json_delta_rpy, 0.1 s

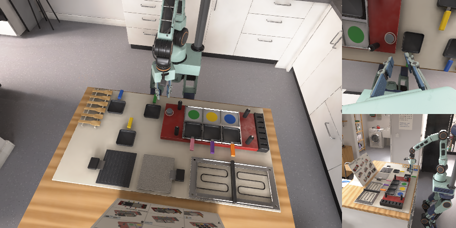R 379 -20 115, 0 0 -100, 40 -92 0, 40. Base. Camera 1036 79 892, -57 -5 -82, -13 99 4

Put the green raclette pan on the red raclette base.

{"arm": {"position": {"x": -8.1, "y": -12.3, "z": -9.4}, "rotation": {"roll": 0.0, "pitch": -0.5, "yaw": -5.8}}}
